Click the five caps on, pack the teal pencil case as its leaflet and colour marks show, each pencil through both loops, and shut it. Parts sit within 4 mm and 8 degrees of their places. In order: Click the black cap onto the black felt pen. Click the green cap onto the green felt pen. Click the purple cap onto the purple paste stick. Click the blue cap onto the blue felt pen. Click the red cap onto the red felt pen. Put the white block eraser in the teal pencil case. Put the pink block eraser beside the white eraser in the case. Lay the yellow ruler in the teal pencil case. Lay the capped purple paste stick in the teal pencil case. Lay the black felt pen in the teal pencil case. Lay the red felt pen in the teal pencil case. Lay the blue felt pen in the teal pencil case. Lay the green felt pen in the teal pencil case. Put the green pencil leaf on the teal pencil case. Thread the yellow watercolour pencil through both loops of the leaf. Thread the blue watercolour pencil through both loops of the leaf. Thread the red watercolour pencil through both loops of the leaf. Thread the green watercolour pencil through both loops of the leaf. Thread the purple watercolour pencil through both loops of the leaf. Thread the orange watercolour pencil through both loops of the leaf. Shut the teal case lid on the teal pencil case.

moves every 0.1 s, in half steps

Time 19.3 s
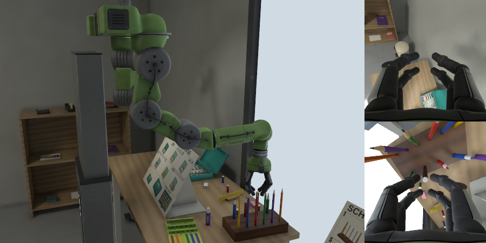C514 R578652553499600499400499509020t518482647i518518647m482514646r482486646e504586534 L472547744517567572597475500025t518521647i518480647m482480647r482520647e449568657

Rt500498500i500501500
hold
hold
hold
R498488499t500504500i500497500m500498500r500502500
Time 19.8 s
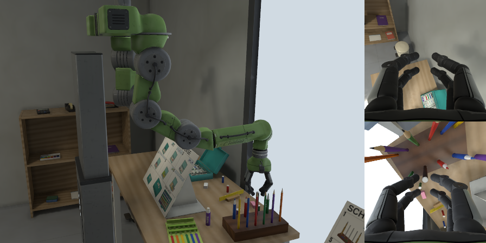C514 R578652553499600499400499509021t518481647i518519647m482518646r482482646e504586534 L472547744517567572597475500025t518521647i518480647m482480647r482520647e449568657

R500474500t500506500i500494500m500495500r500505500
R499470502t500506500
R499474502t500506500i500494500m500495500r500505500
R498488499t500506500i500494500m500495500r500505500
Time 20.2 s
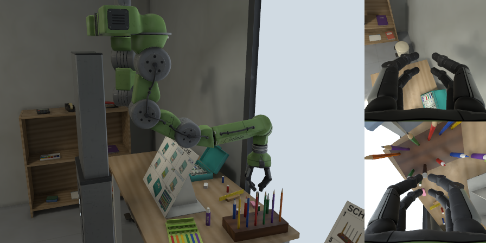C514 R578647554499600500400500509007t518489647i518512647m482513646r482487646e504585534 L472547744517567572597475500025t518521647i518480647m482480647r482520647e449568657

R499498497503500499500t500506500i500494500m500495500r500505500
Rt500506500i500494500m500495500r500505500
Ri500495500m500495500r500505500
Rm500495500r500505500
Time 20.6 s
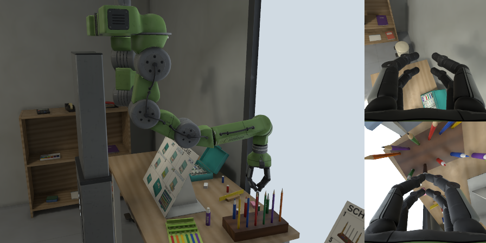C514 R578647554500600501400500509000t518494648i518508648m482507647r482493647e504585534 L472547744517567572597475500025t518521647i518480647m482480647r482520647e449568657

Rt500505498i500493497m500495498r500505498
Ri500493497
Rt500504498m500496498r500504498
R498504499t500505498i500492497m500495498r500505498
R498508499
R499514497t500504498i500493497
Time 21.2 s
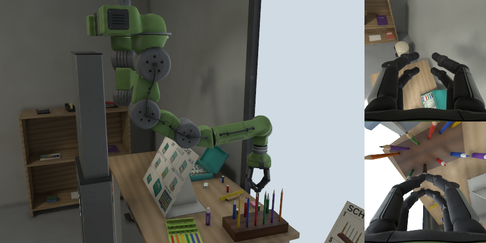C514 R578648554500600501400500509000t518495647i518507648m482506646r482494646e504585534 L472547744517567572597475500025t518521647i518480647m482480647r482520647e449568657

R499516497t500508497i500490496m500493497r500507497
R497516497t500510496i500487494m500490496r500510496
Ri500485494m500489495r500511495
Rt500511495i500484493m500488494r500512494
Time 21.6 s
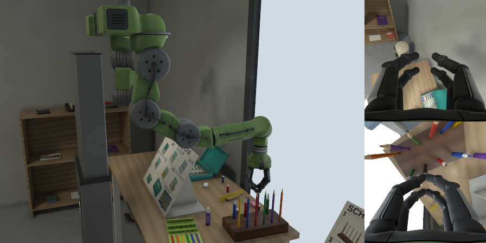C514 R579649554501600500400500509000t518495647i518507647m482506646r482494646e504586534 L471547745517567572597475500025t518521647i518480647m482480647r482520647e450568657

Rt500512494i500483491m500486493r500514493
Rt500513494i500482491
hold
hold
R495490497t500510495i500484493m500488494r500512494
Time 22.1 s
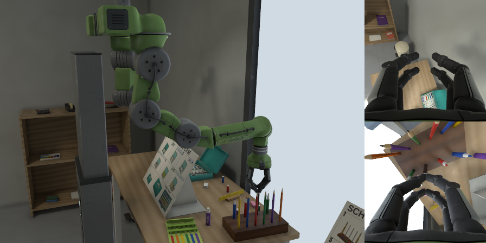C514 R579649554500600500400500509000t518495647i518507647m482506646r482494646e504586534 L471547745517567572597475500025t518521647i518480647m482480647r482520647e450568657

R495462497500498500500t500500498i500496497m500499498r500501498
R502424501499490497500t500488499i500508499m500511500r500489500
R504400506495480496500t500485500i500514500m500515501r500485501
R504388511492472494500m500513501r500487501
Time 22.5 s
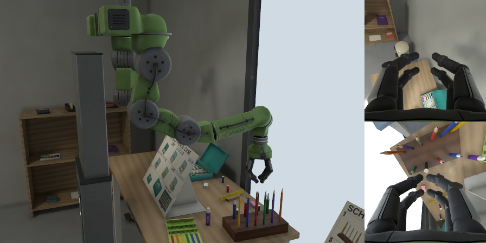C514 R579636554502600499400502502011t518486646i518513646m482513646r482487646e504582534 L472547744517567572597476500025t518521647i518480647m482480647r482520647e449568657

R505394513489468495500
R508422512489464495500t500498500i500503500e509452513 Le502502501
R509456513489462495500
R509488513489462495500
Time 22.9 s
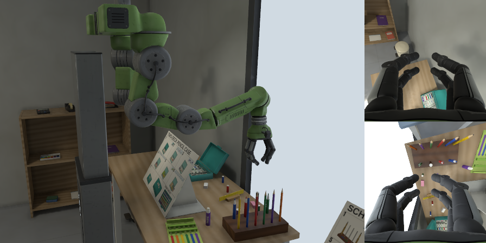C514 R581620557508599492403506477024t518480647i518520647m482520646r482480646e505573537 L471547745517567572597475500025t518521647i518480647m482480647r482520647e450568657

R509510513490462493500
R508518512491462491500
R505520513489462491500
R507520514488462492500
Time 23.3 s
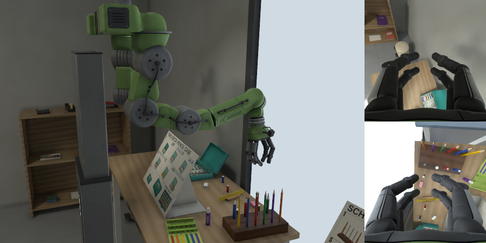C514 R583623560515598488413508452025t518480647i518520647m482521646r482479646e503575538 L472547744517567572597475500025t518521647i518480647m482480647r482520647e450568657

R508520512490462493500
R508522512491462491500
R508522512491462491500
R508522512491462491500
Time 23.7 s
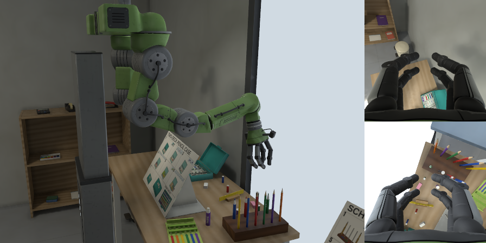C514 R585627563524596486430507429025t518480647i518521647m482521646r482479646e501577539 L472547745517567572597475500025t518521647i518480647m482480647r482520647e450568657

R508526510491462491500
R506544511491462491500
R506566511488464492500
R506590511490466493500
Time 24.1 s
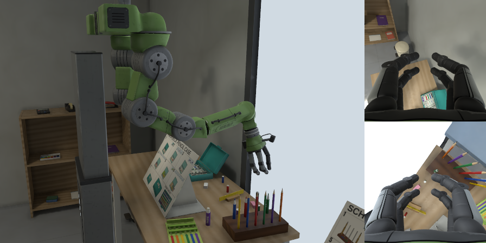C514 R587636566532593486451504413025t518480647i518521647m482521646r482479646e498581539 L472547744517567572597475500025t518521647i518480647m482480647r482520647e450568657

R507604510493470492500
R504612506494474493500
R505606504496478494500
R503584503498484495500
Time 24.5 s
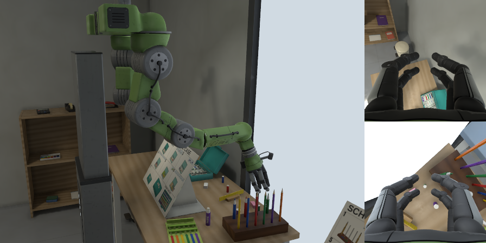C514 R589658568538591487469500405025t518480647i518521647m482521646r482479646e498588539 L472547745517567572597475500025t518521647i518480647m482480647r482520647e450568657

R499556502499488497500
R498528499
R499510497501498498500
hold
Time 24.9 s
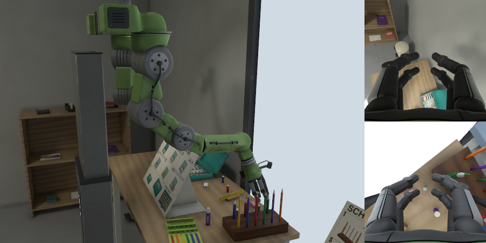C514 R589666569540591489474500404025t518480647i518521647m482521646r482479646e498590539 L472547744517567572597475500025t518521647i518480647m482480647r482520647e449568657

hold
hold
hold
hold
R499524497
